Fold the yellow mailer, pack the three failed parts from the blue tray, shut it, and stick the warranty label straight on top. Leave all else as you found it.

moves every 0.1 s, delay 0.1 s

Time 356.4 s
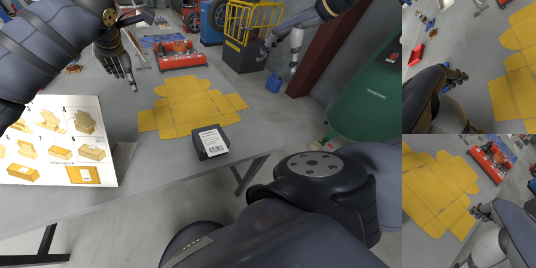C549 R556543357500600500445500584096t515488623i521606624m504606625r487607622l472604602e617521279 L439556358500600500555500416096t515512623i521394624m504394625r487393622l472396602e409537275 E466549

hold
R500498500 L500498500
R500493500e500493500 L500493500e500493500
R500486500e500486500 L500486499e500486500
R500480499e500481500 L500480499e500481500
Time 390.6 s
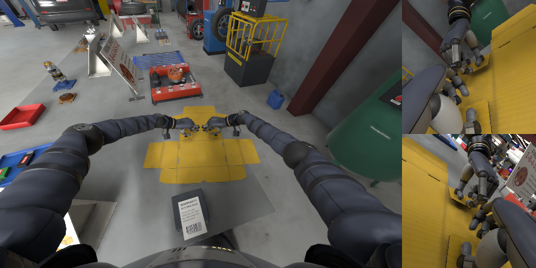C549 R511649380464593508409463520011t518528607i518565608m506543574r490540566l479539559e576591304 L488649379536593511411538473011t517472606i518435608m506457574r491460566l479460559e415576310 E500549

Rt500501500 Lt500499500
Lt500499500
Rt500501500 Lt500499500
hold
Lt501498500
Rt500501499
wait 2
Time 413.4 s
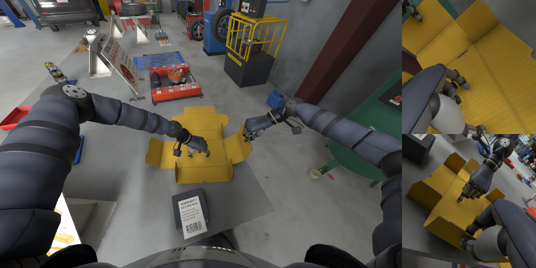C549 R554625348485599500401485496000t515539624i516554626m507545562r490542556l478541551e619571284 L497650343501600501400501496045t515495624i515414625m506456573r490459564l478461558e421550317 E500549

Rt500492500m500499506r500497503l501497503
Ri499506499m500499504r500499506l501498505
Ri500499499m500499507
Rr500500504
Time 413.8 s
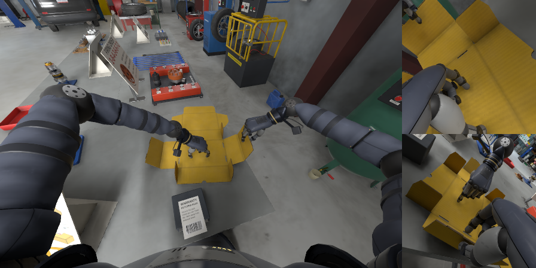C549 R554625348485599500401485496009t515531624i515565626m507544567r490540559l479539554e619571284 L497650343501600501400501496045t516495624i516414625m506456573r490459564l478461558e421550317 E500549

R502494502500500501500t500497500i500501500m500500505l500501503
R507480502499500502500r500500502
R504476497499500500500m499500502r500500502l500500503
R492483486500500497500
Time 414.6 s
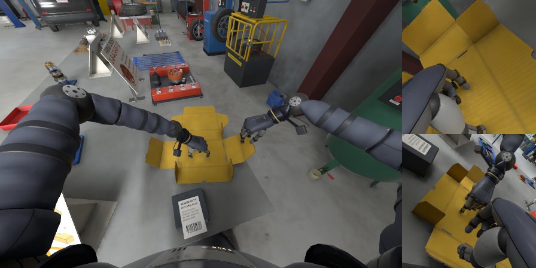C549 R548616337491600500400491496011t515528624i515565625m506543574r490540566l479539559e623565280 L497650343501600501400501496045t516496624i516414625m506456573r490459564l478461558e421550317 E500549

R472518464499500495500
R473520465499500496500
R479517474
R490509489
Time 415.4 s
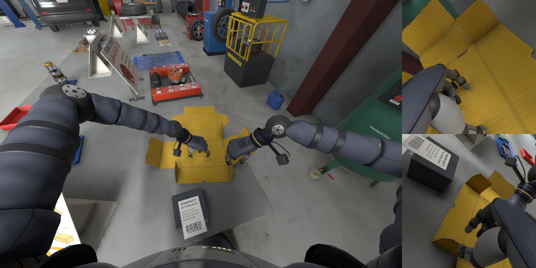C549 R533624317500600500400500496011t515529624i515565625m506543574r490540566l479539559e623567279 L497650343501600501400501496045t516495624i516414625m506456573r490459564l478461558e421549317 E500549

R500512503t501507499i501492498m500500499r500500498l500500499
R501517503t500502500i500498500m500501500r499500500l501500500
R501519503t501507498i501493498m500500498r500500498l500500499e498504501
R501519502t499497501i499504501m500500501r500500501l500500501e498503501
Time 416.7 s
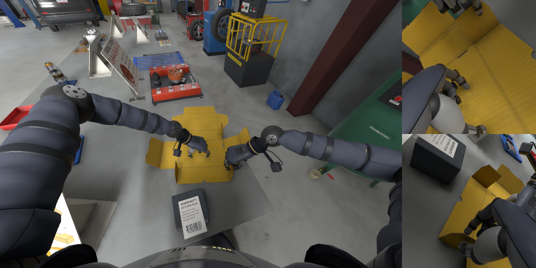C549 R533636317500600500400500496003t515534624i516560625m506543574r490540566l478539560e622571280 L497650343501600501400501496045t516495624i516414625m506456573r490459564l478461558e421550317 E500549

Ri501496500
Rt500504500i501496500
Rt500505500i501495500
Rt500505500i500496500
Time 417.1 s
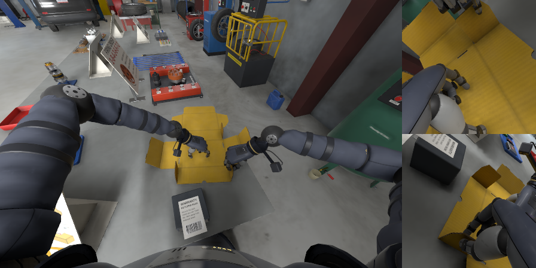C549 R533636317500600500400500496000t515538625i516556625m506543574r490540566l478539560e622571280 L497650343501600501400501496045t516495624i516414625m506456573r490459564l478461558e421550317 E500549

Rt500501500
Rt502516493i503484493m500500499r500500499l500500499
Rt504532483i506469482m500500497r500500497l501500497
Rt507543472i509460471
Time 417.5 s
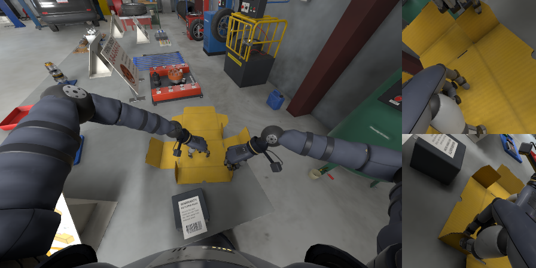C549 R533636317500600500400500496000t515541624i518553625m506543574r490540566l478539559e622571280 L497650343501600501400501496045t516495624i516414625m506456573r490459564l478461558e421550317 E500549

Rt506541474i508461472m500500497r500500497
Rm500500497r500500497l501500497
Rm500500497
R500501502500500499500m500500497r500500497
Rm500500497r500500497l500500498
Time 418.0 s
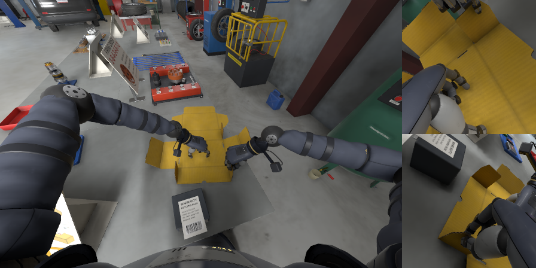C549 R533636317500600500400500496000t515542624i517553625m506544569r490540561l479539555e622571279 L497650343501600501400501496045t516495624i516414625m506456573r490459564l478461558e421550317 E500549

hold
R501499505m500500497r500501498l500500498
R502496511
R502494516m500500497r499501498l500501499
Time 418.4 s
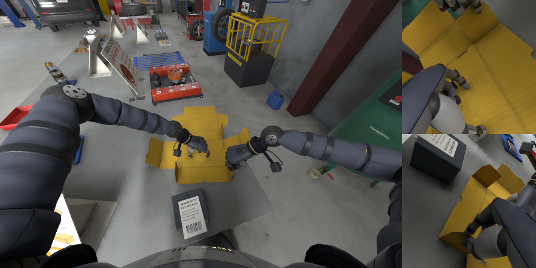C549 R533636318500600500400500496000t515542624i516553625m506544566r491540558l479539553e622571280 L497650343501600501400501496045t516495624i516414625m506456573r490459564l478461558e421550317 E500549

R499493520
R498494523
R498496527m500501499r500502499l500501499
R498498528
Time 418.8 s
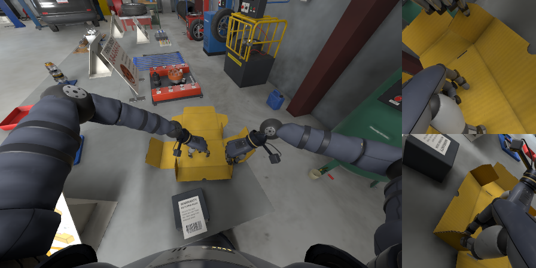C549 R533633324500600499400500496000t515542624i517553625m506544563r490541557l479540552e619571283 L497650343501600501400501496045t515495624i515414625m506456573r490459564l478461558e421550317 E500549

R498503528
R499508528
R500513527
R501518525e489504511
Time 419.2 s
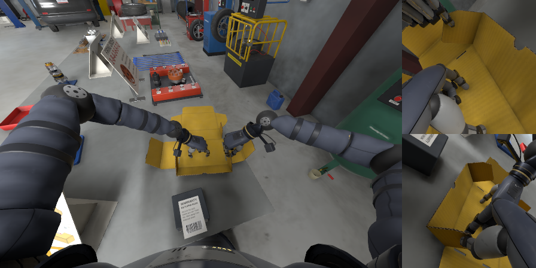C549 R532632334500600499400500496000t516542624i517553625m506545563r490542556l478541551e615572288 L497650343500600501400500496045t515495624i514413625m506456573r490459564l478461558e421550317 E500549

R501522523
R501526520
R501528516
R502526510
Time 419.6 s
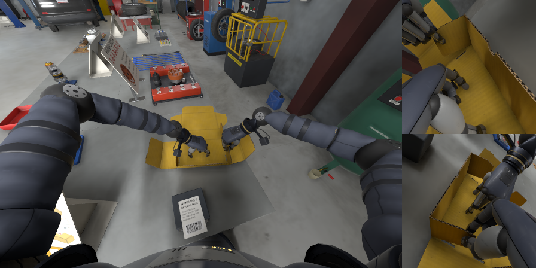C549 R532636343500600500400500497000t514543623i517554625m506545563r490542556l478541551e610573293 L497650343500600501400500496045t515495624i514413625m506456573r490459564l478461558e421549317 E500549

R502521504
R503516499
hold
R503510497
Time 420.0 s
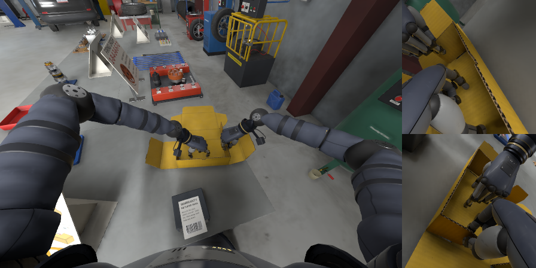C549 R532640347499600501400499497000t512544623i516554625m506545563r490542556l478541551e608576294 L497650343500600501400501496045t515495624i515413625m506456573r490459564l478461558e421549317 E500549

R502505496
R501504496t504521490i504477489
Rt499500500i500499500
R502507499t500499500i500502500
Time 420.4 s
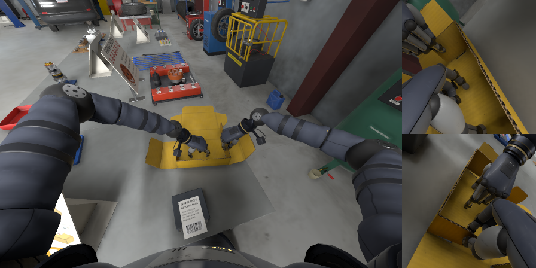C549 R532639346500600501400500497000t512543623i517554625m506545563r490542556l478541551e608575294 L497650343500600501400500496045t515495624i514413625m506456573r490459564l478461558e421549317 E500549

Rt500498500i499503500
Rt501497500i500503500
Rt501492500i499506500m500500502r500499502l500499502
Rt502491501i499506500m500497504r500497503l501498503
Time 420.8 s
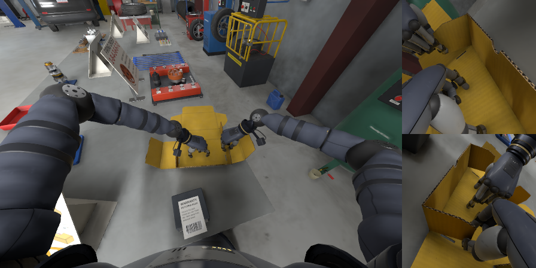C549 R532640345500600500400500496000t512540623i516557625m506545563r490542556l478541551e608575294 L497650343500600501400501496045t515495624i514413625m506456573r490459564l478461558e421549317 E500549

Rt502493501i499504500m500499507r500498506l500499505
Rt502497501m500500504r500499504
Rm500500503r500500503l500500502
R500493502t501496500i500503500m500500502r500500502l500500502
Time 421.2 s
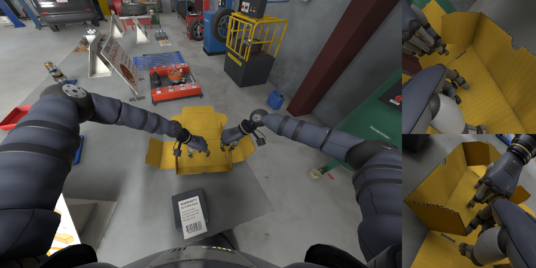C549 R532640345500600500400501496006t514532624i515563625m506543569r490540561l478540556e608576294 L497650343500600501400501496045t515495624i514413625m506456573r490459564l478461558e421549317 E500549

R500476502m500500502r500500502
R501464505m500500502r500500502
R501462509t500498500m500500502r500500502l501500502e502482504
R501473522m500500502r500500502e493486510
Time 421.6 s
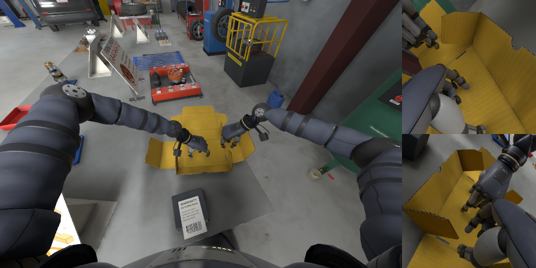C549 R532631345500600501400500496011t515528624i516565625m506543571r490540564l478540558e610572294 L497650343500600501400501496045t515495624i514413625m506456573r490459564l478461558e421549317 E500549

R500489541m500500502e479494519
R499500554m500500502
R499504558
R500504553
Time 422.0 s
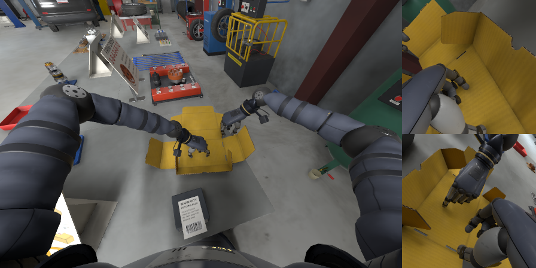C549 R533623360500600500400500496012t515527624i516566625m506543573r490540566l479539559e601569301 L497650343500600501400501496045t515495624i514413625m506456573r490459564l478461558e421549317 E500549

R500503547
R500503542
R499503529
R499503513
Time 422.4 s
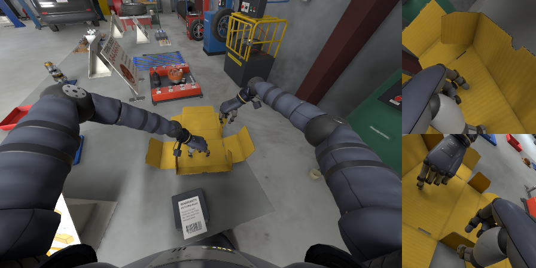C549 R533624380500600499400500496012t515527624i516566625m506543574r490540566l479539559e581569312 L497650343501600501400501496045t515495624i514413625m506456573r490459564l478461558e421549317 E500549

hold
hold
hold
hold
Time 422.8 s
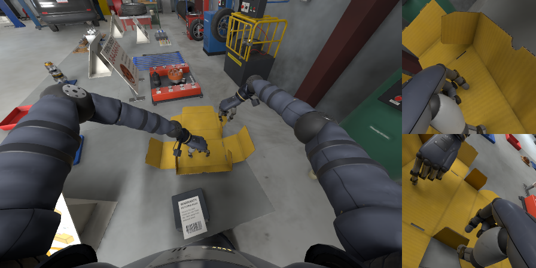C549 R533624383500600500400500496012t515527624i516566625m506543574r490540566l479539559e577568313 L497650343500600501400501496045t515495624i514413625m506456573r490459564l478461558e421549317 E500549

R500503503
R500504505
R500504505
hold
hold
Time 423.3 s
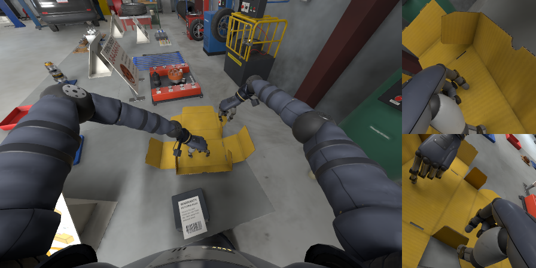C549 R533625383500600500400500496012t515527624i516566625m506543574r490540566l479539559e576569314 L497650343500600501400501496045t515495624i514413625m506456573r490459564l478461558e421549317 E500549

R492507506500498500500
R486513509500497500500
R488518507
R496521504
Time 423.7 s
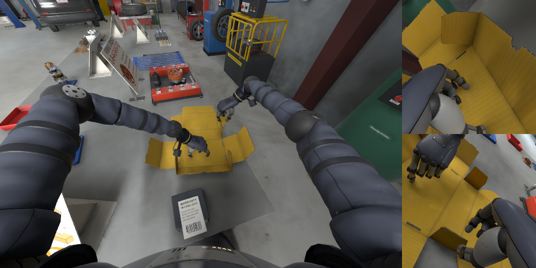C549 R530627385500600500400500494012t515527624i516566625m506543574r490540566l479539559e569569315 L497650343501600501400501496045t515496624i514414625m506456573r490459564l478461558e421549317 E500549

R501522503
R501520502
R499513502
R499506502
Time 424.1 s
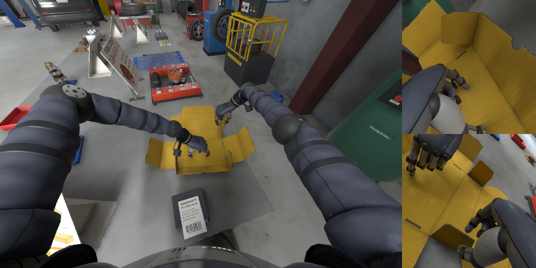C549 R529635385500600500400500494012t515527624i516566625m506543574r490540566l479539559e563572315 L497650343501600501400501496045t515495624i515413625m506456573r490459564l478461558e421549317 E500549

hold
Rt500504500i500496500
Rt500505500i500495500
R500502503t500505500i500495500
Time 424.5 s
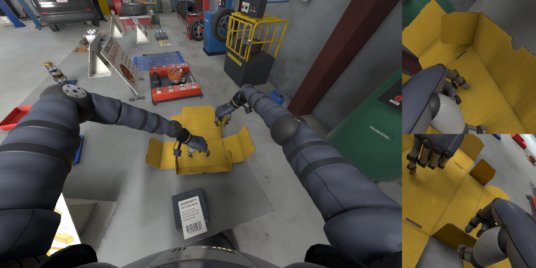C549 R529636385500600500400500494011t515528624i516565626m506543574r490540566l479539559e562573315 L497650343500600501400501496045t515495624i514413625m506456573r490459564l478461558e421549317 E500549

Rt500504500i500495500
Rt500504500i500495500
Rt500504500i500494500
Rt500504500i501494500
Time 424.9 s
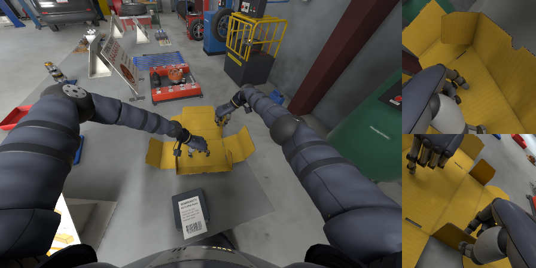C549 R529636385500600500400500494002t515534624i516559626m506543574r490540566l479539559e562572315 L497650343500600501400501496045t515495624i514413625m506456573r490459564l478461558e421549317 E500549

Rt500504500i501494500
Rt500505500i501495499
Rt500505500
Rt502515494i503483493m500501499r500500499l500500499
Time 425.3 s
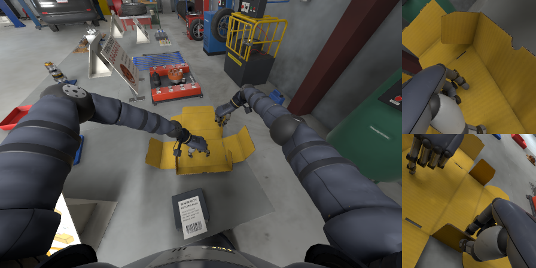C549 R529636385500600500400500494000t515538625i517553626m506543574r490540566l479539559e562572315 L497650343500600501400501496045t515495624i514413625m506456573r490459564l478461558e421549317 E500549

Rt504531484i506468482m500500497r500500497l500500497
Rt506541474i509457470
Rm500500497r500500497
Rm500500497r500500497l501501498
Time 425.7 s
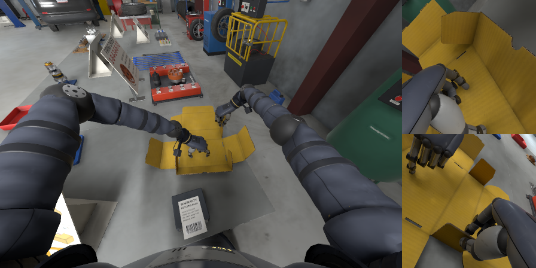C549 R529636385500600500400500494000t515540624i517551625m506543572r490540563l479540557e562572315 L497650343500600501400501496045t515495624i515413625m506456573r490459564l478461558e421549317 E500549

Rm500500497l501501498
Rm500500497r500500497l501501498
Rm500500497r500500497l500500498
hold
